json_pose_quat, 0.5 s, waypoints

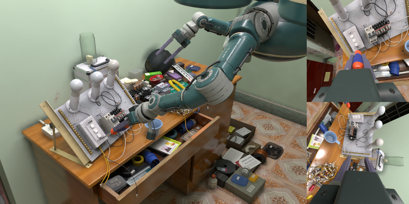R 439 96 431, 44 57 -69, 75 19 63, 42. L 348 455 279, 73 14 -67, -7 -96 -27, 25. Camera -317 1025 909, 56 -65 -51, -75 -66 0
{"right": {"position": [0.439, 0.096, 0.431], "rotation": [0.028, 0.503, 0.771, 0.390], "gripper": 0.042}, "left": {"position": [0.348, 0.455, 0.279], "rotation": [0.112, -0.911, 0.087, -0.388], "gripper": 0.025}}

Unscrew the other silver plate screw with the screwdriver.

{"left": {"position": [0.351, 0.456, 0.275], "rotation": [0.112, -0.911, 0.086, -0.388], "gripper": 0.000}}
